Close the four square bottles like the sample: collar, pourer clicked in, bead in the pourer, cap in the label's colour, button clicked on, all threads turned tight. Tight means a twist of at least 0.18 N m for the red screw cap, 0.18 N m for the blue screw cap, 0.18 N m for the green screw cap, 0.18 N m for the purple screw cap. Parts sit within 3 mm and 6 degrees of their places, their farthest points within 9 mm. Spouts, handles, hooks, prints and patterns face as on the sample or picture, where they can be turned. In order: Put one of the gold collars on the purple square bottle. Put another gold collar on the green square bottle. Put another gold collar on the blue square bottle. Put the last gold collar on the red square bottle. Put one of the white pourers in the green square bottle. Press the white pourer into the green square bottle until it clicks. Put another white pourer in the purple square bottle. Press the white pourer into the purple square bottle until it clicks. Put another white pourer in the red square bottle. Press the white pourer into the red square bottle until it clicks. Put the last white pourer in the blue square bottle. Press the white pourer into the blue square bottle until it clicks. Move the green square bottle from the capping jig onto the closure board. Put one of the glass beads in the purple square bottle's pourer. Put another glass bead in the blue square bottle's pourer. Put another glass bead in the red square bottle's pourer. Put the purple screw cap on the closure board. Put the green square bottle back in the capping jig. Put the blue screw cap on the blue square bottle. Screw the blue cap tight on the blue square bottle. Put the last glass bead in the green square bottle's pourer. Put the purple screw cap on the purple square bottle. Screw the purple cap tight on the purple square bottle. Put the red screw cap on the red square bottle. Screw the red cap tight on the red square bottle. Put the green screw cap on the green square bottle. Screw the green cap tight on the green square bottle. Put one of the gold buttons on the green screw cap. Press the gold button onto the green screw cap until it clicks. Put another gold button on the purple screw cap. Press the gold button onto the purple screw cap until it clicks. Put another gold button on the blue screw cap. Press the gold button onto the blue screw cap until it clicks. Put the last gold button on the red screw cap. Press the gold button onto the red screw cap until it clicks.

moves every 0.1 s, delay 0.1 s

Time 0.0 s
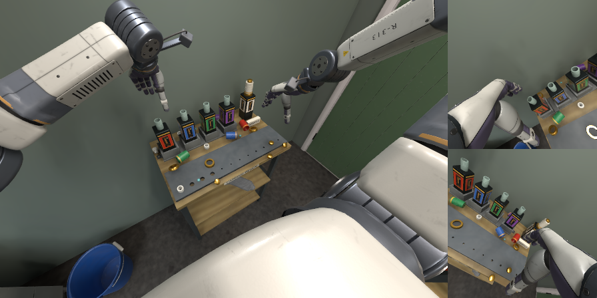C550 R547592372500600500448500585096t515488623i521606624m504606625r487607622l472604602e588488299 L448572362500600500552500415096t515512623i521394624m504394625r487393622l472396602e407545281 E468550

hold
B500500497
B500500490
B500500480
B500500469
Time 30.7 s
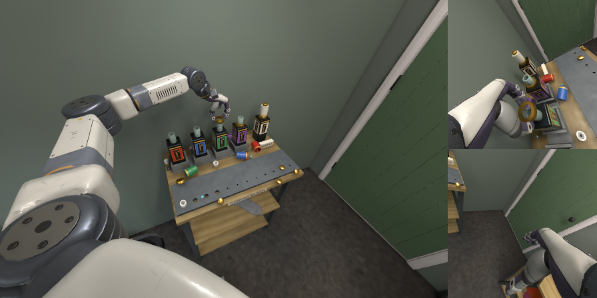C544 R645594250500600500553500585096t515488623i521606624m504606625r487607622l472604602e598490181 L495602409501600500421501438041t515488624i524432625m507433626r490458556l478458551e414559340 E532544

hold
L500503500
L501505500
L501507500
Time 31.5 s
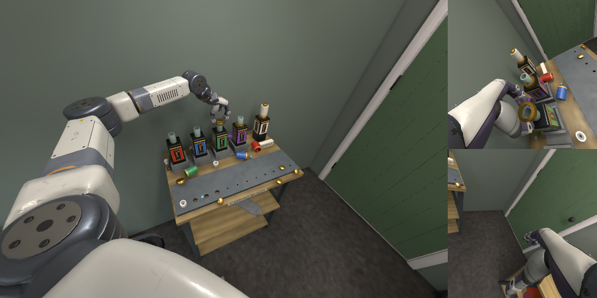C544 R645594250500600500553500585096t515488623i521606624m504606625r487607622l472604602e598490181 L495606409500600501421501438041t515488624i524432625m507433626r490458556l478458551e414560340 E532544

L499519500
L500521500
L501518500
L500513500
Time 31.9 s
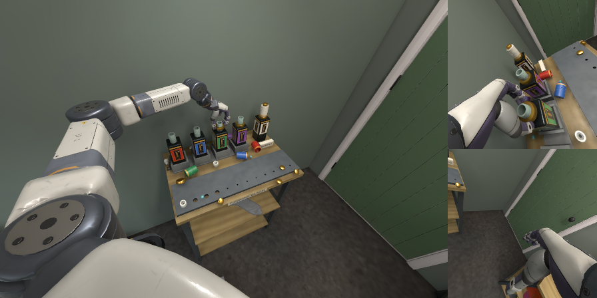C544 R645594250500600500553500585096t515488623i521606624m504606625r487607622l472604602e598490181 L495613409500600501421501438041t515488624i524432625m507433626r490458556l478458551e414562340 E532544

L500507500
L500503500
hold
hold
Lt500493500i500504500m500503499
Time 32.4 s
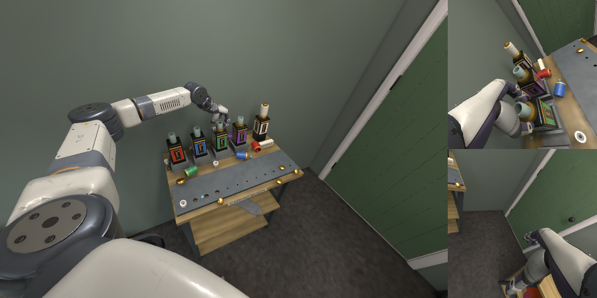C544 R645594250500600500553500585096t515488623i521606624m504606625r487607622l472604602e598490181 L495616409501600501421501438041t515488624i524432625m507433626r490458556l478458551e415563340 E532544

L500500500t500499500i500501500m500501500
L500499500t500502500i500498500m500498500
L500497500t500504500i500495500m500496500
L500489500t500509500i500484500m500483500r500501502l500501501
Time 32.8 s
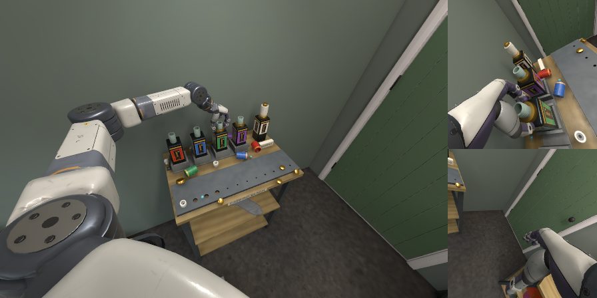C544 R645594250500600500553500585096t515488623i521606624m504606625r487607622l472604602e598490181 L495615409500600501421501438044t515491624i524431625m507432626r490458556l478458551e415563340 E532544

L499479500t500510500i500482500m500480500r500503503l501502504
L493470498501501500500t500503500m500486500r500501506l500501503
L486466497502502500500t500497500r500501504l501502505
L473474494503504501500t500495500r500500503l500500503
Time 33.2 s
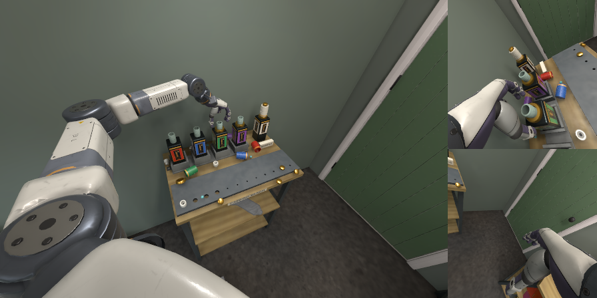C544 R645594250500600500553500585096t515488623i521606624m504606625r487607622l472604602e598490181 L493606408500600501421501439071t515499624i524413626m507412626r490460561l478459554e413561339 E532544

L466486493504505501500m500500499r500500502l500500503
L474495495r500500502l500500502
Lr500500502
L500500500r500500502
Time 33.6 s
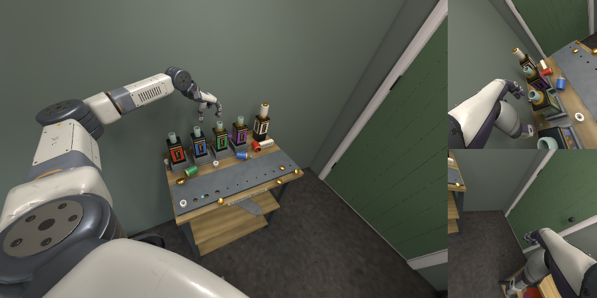C544 R646594250500600500553500585096t515488623i521606624m504606625r487607622l472604602e599490181 L483600407500600506418503443067t515495624i524412626m507412625r490460564l478460558e405559334 E532544

L502501500500500501500r500500502l501500501
hold
Ll500501501
L489500499501502500500t500495500i500505500m500505500
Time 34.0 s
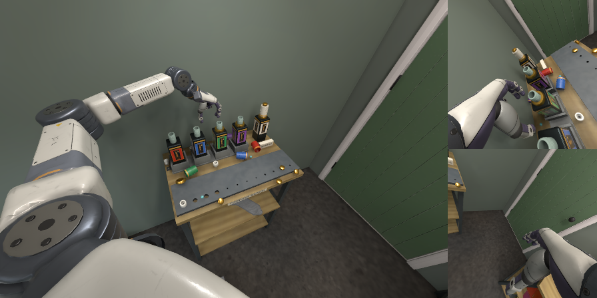C544 R645594250500600500553500585096t515488623i521606624m504606625r487607622l472604602e598490181 L483601406499600506418503443067t515495624i524412626m507412625r490460566l479460559e404559334 E532544

L473500496504505501500
L460501494506506502500t500499500i499500500m499500500
L455503492507507502500t500495500i500502500m500502500r500500499l501500499
L455507493507508502500t500501500i500500499m500500501r499500500l501500500
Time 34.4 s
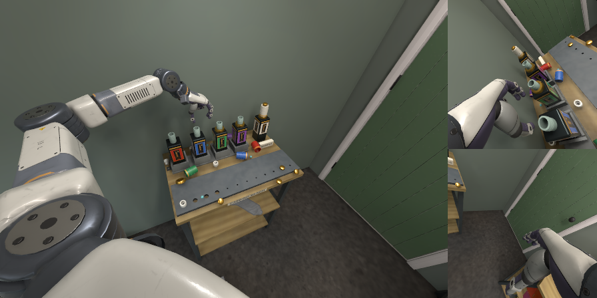C544 R645594250500600500553500585096t515488623i521606624m504606625r487607622l472604602e598490181 L471601405498599512414504449060t515491624i523415626m506415625r490460566l478461560e398558329 E532544

L456511495507508503500t500496500i500503500m500503500r500500499
L459515497507508503500t500500499i500501500m500501500r500500501
L460520498507509503500t500499500
L462524500507508502500t500501500
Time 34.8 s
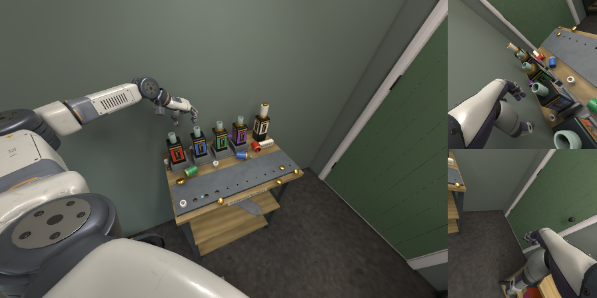C544 R645594250500600500553500585096t515488623i521606624m504606625r487607622l472604602e598490181 L453606403496597523409506460055t515488624i524418625m506418625r490460566l479461560e388556318 E532544

L464528502507508502500
L470533504507507502500
L475537506506507502500
L481540508506506502500
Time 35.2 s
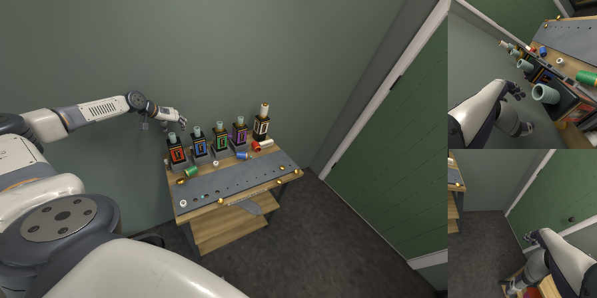C544 R645594250500600500553500585096t515488623i521606624m504606625r487607622l472604602e599490181 L439618405497594533405507471056t515489624i524418625m506418625r490460566l479461560e384555313 E532544

L487542509505506502500
L493543507503504502500
L497543504
L499540501
